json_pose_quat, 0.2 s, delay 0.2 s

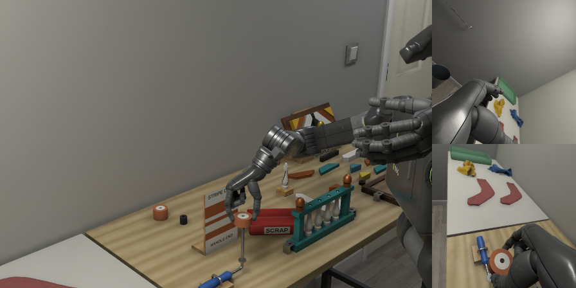R 463 -49 183, -1 35 -94, 100 3 0, 28, tips 14 16 124, 15 72 125, 6 45 63, -10 43 56, -22 42 51. L 293 433 626, 90 -43 -10, -40 -90 19, 96, tips 15 12 123, 21 -106 124, 4 -106 125, -13 -107 122, -28 -104 102. Base. Camera 549 1321 942, -1 -93 -37, -100 1 0
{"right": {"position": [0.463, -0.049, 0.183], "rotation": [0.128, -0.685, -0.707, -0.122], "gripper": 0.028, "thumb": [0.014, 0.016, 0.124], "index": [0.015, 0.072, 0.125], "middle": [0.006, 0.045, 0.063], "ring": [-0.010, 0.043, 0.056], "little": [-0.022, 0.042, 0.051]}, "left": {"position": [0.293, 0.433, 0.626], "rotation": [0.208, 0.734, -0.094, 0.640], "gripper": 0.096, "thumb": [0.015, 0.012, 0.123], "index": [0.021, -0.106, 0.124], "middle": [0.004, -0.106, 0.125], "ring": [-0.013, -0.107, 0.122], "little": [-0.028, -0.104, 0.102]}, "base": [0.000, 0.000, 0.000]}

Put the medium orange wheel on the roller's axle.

{"right": {"position": [0.463, -0.048, 0.139], "gripper": 0.013, "thumb": [0.016, 0.031, 0.122], "index": [0.017, 0.058, 0.122], "ring": [-0.011, 0.042, 0.056], "little": [-0.021, 0.042, 0.051]}}
